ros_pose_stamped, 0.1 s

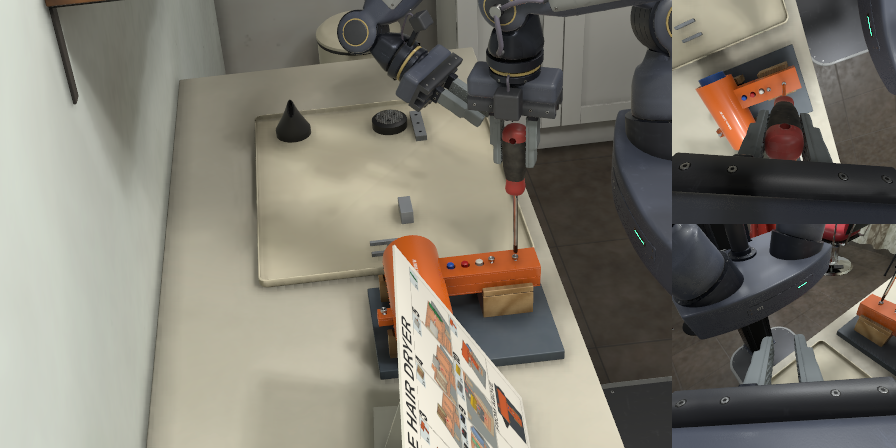R 370 -149 939, -72 54 -44, 60 80 0, 22. L 367 102 1019, -1 -1 -100, -91 42 1, 31. Base. Camera 617 1322 1810, -1 -81 -58, -99 7 -9
right_pose: {position: {x: 0.3697, y: -0.1493, z: 0.9387}, orientation: {x: -0.268, y: -0.804, z: -0.167, w: 0.503}}
right_gripper: {position: 0.0219}
left_pose: {position: {x: 0.3669, y: 0.1018, z: 1.0191}, orientation: {x: 0.536, y: -0.844, z: 0.001, w: 0.006}}
left_gripper: {position: 0.0314}
base: {forward: 0.0000, left: 0.0000, turn_left: 0.000}

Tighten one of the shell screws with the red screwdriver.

right_pose: {position: {x: 0.3697, y: -0.1493, z: 0.9386}, orientation: {x: -0.268, y: -0.805, z: -0.166, w: 0.503}}
left_pose: {position: {x: 0.3670, y: 0.1019, z: 1.0176}, orientation: {x: 0.678, y: -0.735, z: 0.001, w: 0.006}}
left_gripper: {position: 0.0000}
